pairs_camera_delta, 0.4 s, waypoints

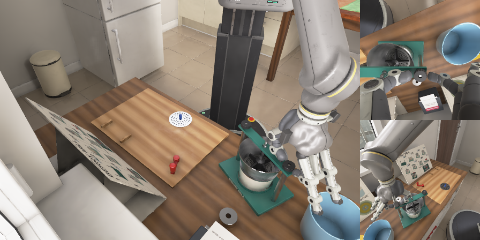R 281 121 665, 1 74 67, 41 61 -68, 34, tips 0 -30 158, 30 122 160, 0 27 160, -30 123 158. Base. Camera 1461, -1 -74 -68

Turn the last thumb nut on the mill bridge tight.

position x=+1 y=+0 z=+0 rotation rx=-0.3 ry=-35.4 rz=-32.5 grip=-1 thumb thumb_x=+0 thumb_y=+0 thumb_z=+0 index index_x=+0 index_y=+2 index_z=-2 middle middle_x=+0 middle_y=+0 middle_z=+0 ring ring_x=+0 ring_y=+1 ring_z=-1 | base forward=+0 left=+0 turn_left=+0.0
